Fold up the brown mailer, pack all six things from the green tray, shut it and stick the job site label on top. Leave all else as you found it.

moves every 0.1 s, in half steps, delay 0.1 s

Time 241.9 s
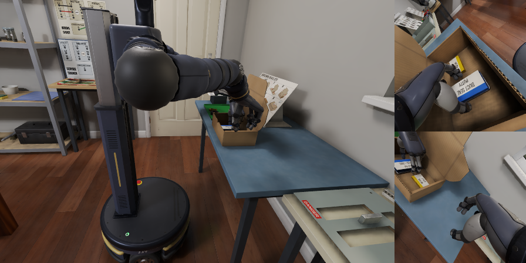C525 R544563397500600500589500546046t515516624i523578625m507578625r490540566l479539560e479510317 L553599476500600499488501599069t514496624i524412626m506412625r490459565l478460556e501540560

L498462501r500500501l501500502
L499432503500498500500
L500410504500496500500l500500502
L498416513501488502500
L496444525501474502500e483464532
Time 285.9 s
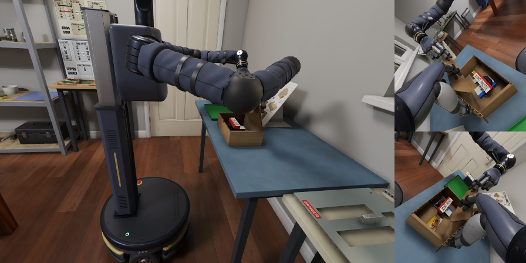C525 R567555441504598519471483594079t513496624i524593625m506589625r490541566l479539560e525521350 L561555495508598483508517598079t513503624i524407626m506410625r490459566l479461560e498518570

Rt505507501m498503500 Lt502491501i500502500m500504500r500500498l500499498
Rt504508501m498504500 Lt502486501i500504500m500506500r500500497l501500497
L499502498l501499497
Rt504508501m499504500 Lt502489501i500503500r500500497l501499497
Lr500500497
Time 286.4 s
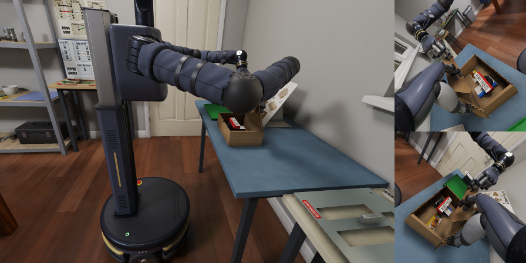C525 R567555441504598519472483594078t515499624i524593625m506592625r490541566l479539560e525521350 L561555495508598483506517598071t514498625i524411626m507414625r490459563l479461557e497518571

Rt503508501 Lt501495500i500499500m500502500l500500498
Lt501497500m500501500r500500497l500500498
Rt502507501 Lt501498500i500498500r500499498
Rt501507501 Li500498500m499500500r500499500l500499500
Lt502498500m499499500r500500502l500500502
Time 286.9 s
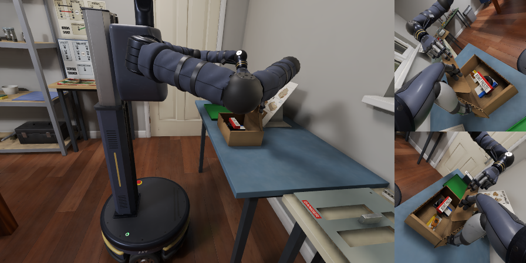C525 R567555440504598519472483594077t517501625i524593625m506594625r490541566l479539560e525521350 L561555495508598483506517598072t513500624i524410626m507414625r490459560l479460554e497518571

hold
R497500515500508500500t500506500 L502500487500492500500t502498501r500500502l500501502
R493500533501520502500m499500500 L504500470498482501500t502498501r500500502l501501502
R493498545505518504500m500499500 L505498459494482501500i500499500
R495496549511508503500 L507496455489490501500t502494501r500500502
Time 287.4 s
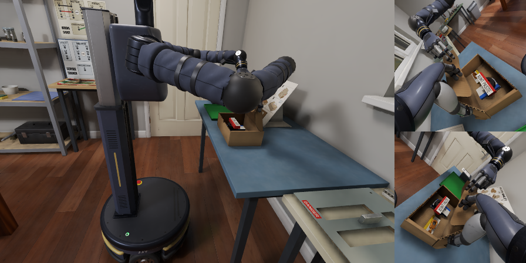C525 R566555446504598519481482596078t516500624i524593625m505594625r490541566l479539560e525522351 L561554490509598482497518598079t513505624i524409626m507414625r490459563l479461557e498518570

R499496539511502503500 L507498464489496501500l500500501
hold
Rt499506501
Rm501500500
Rt498507501 L500502496498500501500
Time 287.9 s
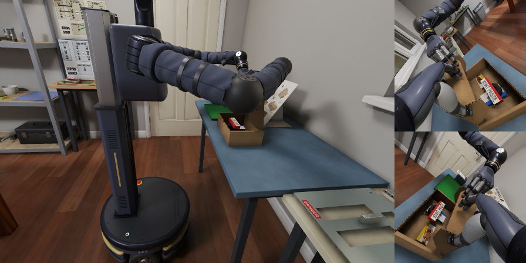C525 R566554451503597524482477596078t517500624i524593625m506593625r490541566l479539560e527523353 L562554486509597479496522597079t513506623i524408626m507414625r490459564l479461558e499519569

R492502502510496501500t498508501 L494502494491502500500
R482504501520490503500 L483504494478508498500e482522512
R474508498527488503500t497509501 L472508495471510498500t501493501
R469512494529488502500 L467512498471510498500t500492501i500499499m500494500r500500502l500500502
R472514490529488507500t496511501 L468516500470512500500t500490501
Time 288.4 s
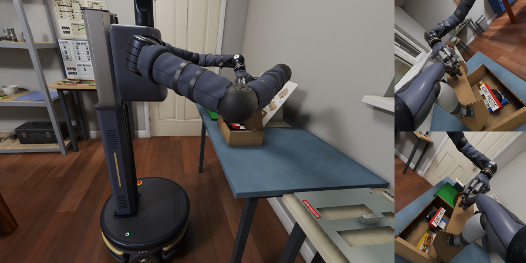C525 R561555450499592539476462589080t517497624i524593625m507593625r490541566l479539560e522530349 L557555486508592462502538593082t515507623i524408626m506412625r490459565l479461558e494525572

R476516490528488514500t496512500e479536491 L472518499467512507500t500488501i500499500r500501501
R481516490529490519500t496513500 L478518501466510512500t500487501
R484516491531492519500 L480518502466508512500t500486501
R485516490532500517500t497514501 L482518501466500509500t500486501
R489514492530510513500t497514501 L487518501467488507500t500485501e460556502
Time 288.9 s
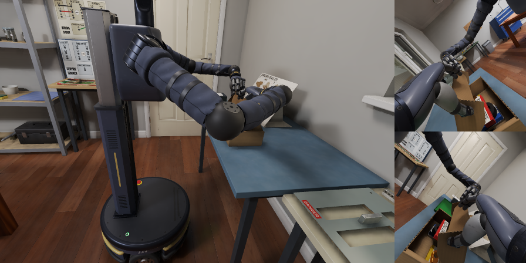C525 R555558447485579559478439576080t515498624i524593625m507593625r490541566l479539560e517538346 L551558487499580440505560580082t516504624i524407626m506407625r490460566l479461560e489534573

R492514493529518511500t497515501 L488516500468482504500e450562500
R491514496528520510500e450552489 L488516500468480504500t499485501e448562497
R492518498521522509500t498515501e450552491 L491518496478478505500t500485501e449552499
R495520503508526507500t500515501e454538487 L492522490489474506500t501485501e451538502
R495522507496528505500t500515501e465514483 L495522487501472506500t502485501e459518509
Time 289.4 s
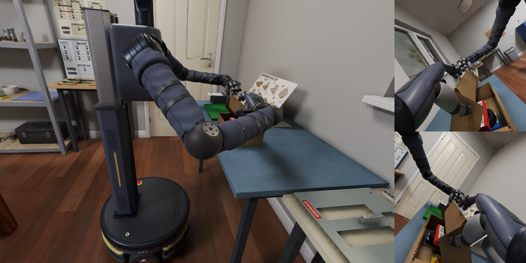C525 R554562444491565575497424565078t513500624i524593625m507593625r490541566l479539560e504549342 L549562489509566425488575565079t513501624i524407626m506407625r490460566l479461560e476547574

R493522513487528505500t501515501 L498522483509472509500t502485501
R495522516484528504500t503514501 L499522482515472510500t503485501
R497520515484528504500t504514501 L500522484515472510500
R498514513489520504500t505514501 L499516487510478506500t504485502
Rt506514501 Lt505485502
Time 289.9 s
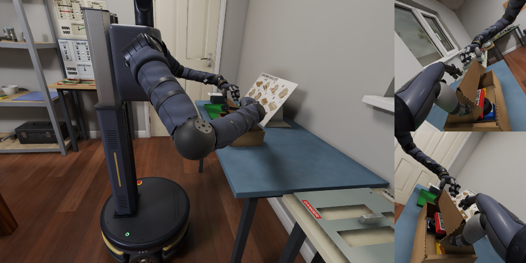C525 R554568445508577564519436574077t510501624i524593625m507593625r490541566l479539560e500543334 L549568488522577440464564568077t512499624i524407626m506407625r490460566l479461560e468542580

Rt507514501 Lt506486502
R498500508t508514502 L500500488
Rt508514502 L500500488t507486501
R497504511498494501500t509514502 L498504485501506502500t507486501
R495512512489482501500 L497512481509514504500
R494518515483474502500t509515501 L496518480516518507500t508486501
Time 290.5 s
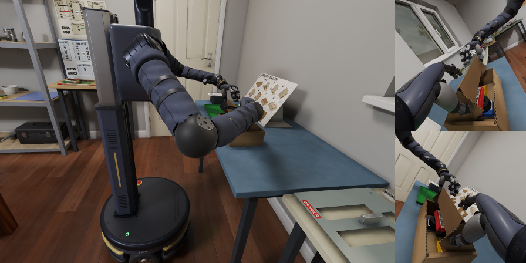C525 R554569445507578562519438576077t512500624i524593625m507593625r490541566l479539560e500543335 L549569488521578441464562570077t513500624i524407626m506407625r490460566l479461560e469542580

R494520515481474503500t508515501 L495520478516520509500t508485501
R491520512482476501500 L493522479516520505500
R488522511482478496500 L489524481516518500500t507484501
R489520504481482495500t504515500 L487520489518514499500
R492512493478488494500t502516500 L488512500523510501500e522474499
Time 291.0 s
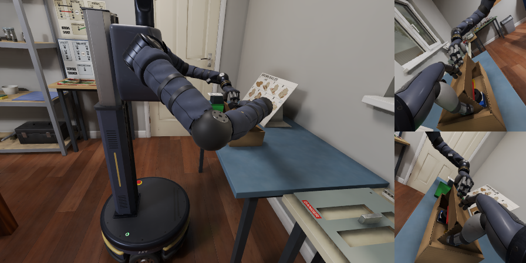C525 R552575446494589545499454589079t519500625i523595625m507593625r490541566l479539560e510541341 L547575486507589455477545586079t518501625i523405625m506407625r490460566l479461560e479539577

R494506485475490491500t500514500i501497501 L490506510528510501500t502484500i500503500
R496506477472490490500t499511500i501495501e518464499 L490506519530510500500t500488499i500505500
R496512480470490487500t497506500i501495501 L489512517530508497500t498493499i501507500
R496520489471492484500t496496500i500495501 L491520509533508493500t497500500i501505501
R495526496477494488500t496489500 L495524503527508494500t496511500i501504501
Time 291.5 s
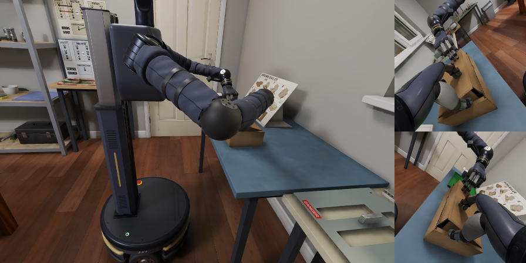C525 R551578441499597525488475596064t519514625i524594625m507593625r490541566l479539560e514534341 L545578490505597476484524596063t520485624i523406625m506407625r490460566l479461560e482533577

R496526497484494493500t497488499 L497524499516506496500t496513500i500503501
R497526499491496496500 L497526499508504498500
R498524501495498498500t499496499i500498500 L497526499504502500500
R498518501497498499500 L498518501i499500500
Rt500499500i500499500 L500508500t500501500i500499500
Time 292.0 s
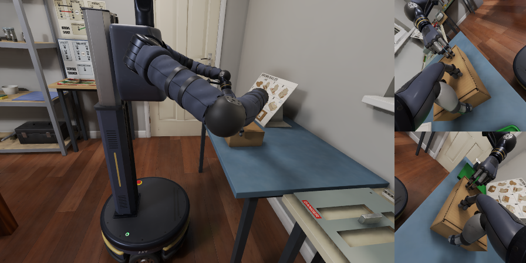C525 R551585440505599512483489598075t515502624i524591626m507593625r490541566l479539560e516534344 L544585490508599490489511599075t515498625i524410626m506407625r490460566l479461560e485533576

R500508500i500500499
L500508500503500501500
Ri501501500
Rm499500500 Li500499500
Li501498500
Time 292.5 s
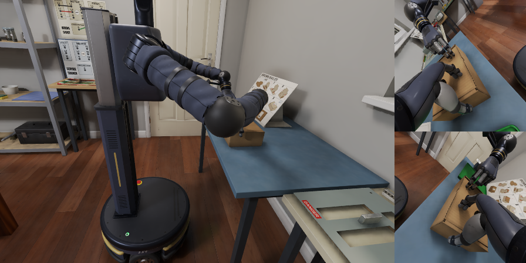C525 R551585441505599512482489598076t515501624i524591625m507593625r490541566l479539560e516534344 L544585491508599490490511599076t515499625i523409626m506407625r490460566l479461560e485533576

R501492497i501502500 L500492504
R503470494m500500501 L500468509503496501500m500500501
R510456490496502500500i500501500 L501452518500484500500i500499500
R516460487494504501500 L499456528498474501500
R518470488492504502500 L500464532496468502500i499500500e466472526
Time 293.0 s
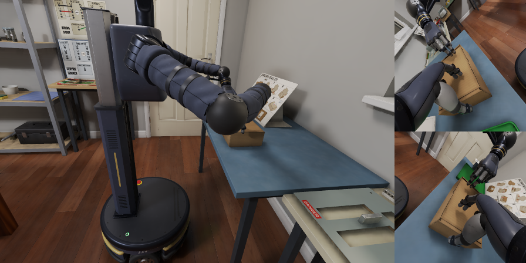C525 R553578438505599509484492598077t515501624i524593625m506593626r490541566l479539560e517531343 L544578495508599491479511597077t515499625i524407626m506407626r490460566l479461560e482529579

R519478489490506503500m500500499 L501470531496466502500e465474524
R521480488489506501500 L501472531498464501500e466476521
R521480488491504500500 L501472531498464501500e467478518
R519478489492504502500 L501472531496466502500
R519480489492506502500 L501474531496466502500
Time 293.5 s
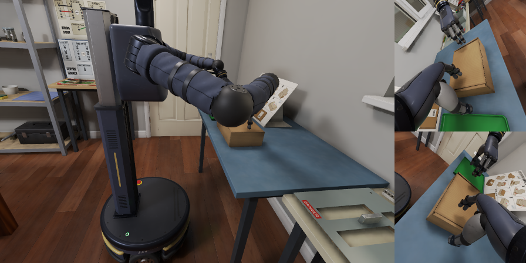C525 R558572435503600500488500599077t515501624i524593625m506593625r490541566l479539560e520527345 L544569503510599491448513584077t515499625i523407626m506407626r490460566l479461560e472522585

R521480488492506502500 L501474531498466501500
R520480487492504502500 L501472531498466501500
R521480488492504502500 L501472531496466502500
R519480489491504500500 L501472531496466502500
R514484492494504501500 L499480523498474501500
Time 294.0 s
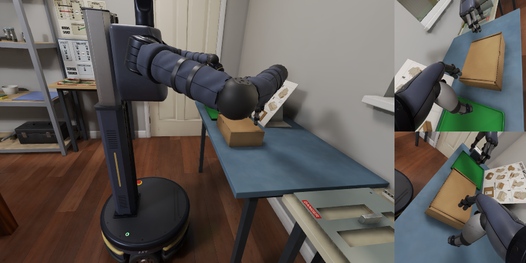C525 R564567431501600493493507599077t515501624i524593625m506593625r490541566l479539560e522523347 L545562512511599491423514563077t515499625i523407626m506407626r490460566l479461560e464518588

L499490510
hold
hold
hold
R500500500
hold
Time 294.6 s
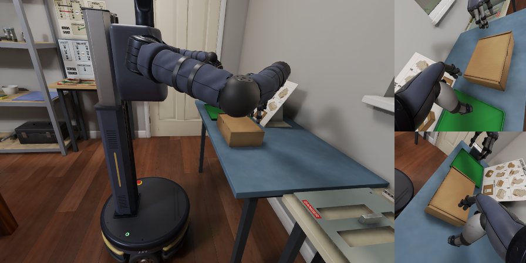C525 R564566431500600492494508599077t515501624i524593625m506593625r490541566l479539560e523523347 L545561513511599492420514559077t515499625i523407626m506407626r490460566l479461560e463518588

L498502501501500502500
hold
hold
hold
B495500500
B482500500
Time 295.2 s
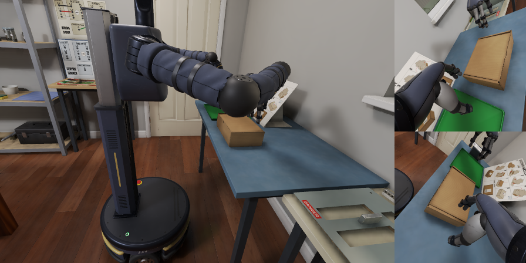C525 R564566431500600492494508599077t515501624i524593625m506593625r490541566l479539560e522523347 L544561514510599492420513559077t515499625i523407626m506407626r490460566l479461560e462518588

R497498499499500498500 L496498497 B467500500
R490494499 B458500500
B458500500
B468500500
B484500500
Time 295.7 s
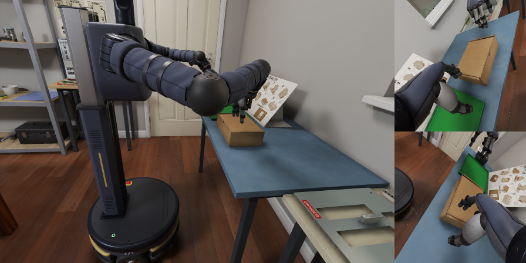C525 R545565428501600491494509599077t515501624i524593625m506593625r490541566l479539560e506523345 L525560511511599492420514559077t515499625i523407626m506407626r490460566l479461560e447518586

hold
hold
hold
hold
hold
